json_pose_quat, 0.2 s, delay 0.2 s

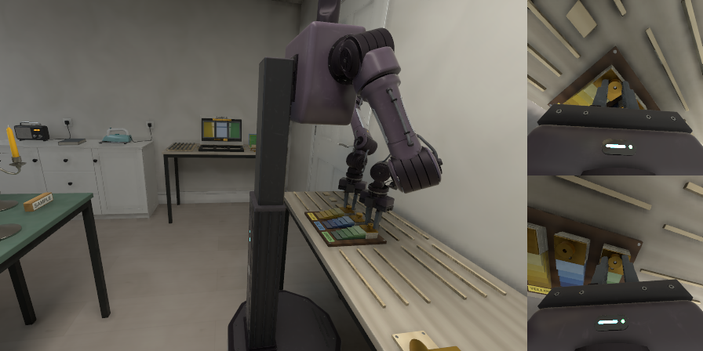R 288 -77 60, 0 0 -100, 37 -93 0, 25. L 287 94 58, 0 0 -100, 74 -68 0, 24. Base. Camera -266 -824 478, 16 95 -28, 99 -15 4
{"right": {"position": [0.288, -0.077, 0.060], "rotation": [0.001, 0.982, 0.189, 0.001], "gripper": 0.025}, "left": {"position": [0.287, 0.094, 0.058], "rotation": [0.000, -0.916, -0.402, 0.000], "gripper": 0.024}, "base": [0.000, 0.000, 0.000]}

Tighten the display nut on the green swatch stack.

{"right": {"position": [0.287, -0.077, 0.061], "rotation": [0.001, 1.000, 0.028, 0.000], "gripper": 0.012}, "left": {"position": [0.287, 0.094, 0.059], "rotation": [0.000, -0.969, -0.246, 0.000], "gripper": 0.013}}
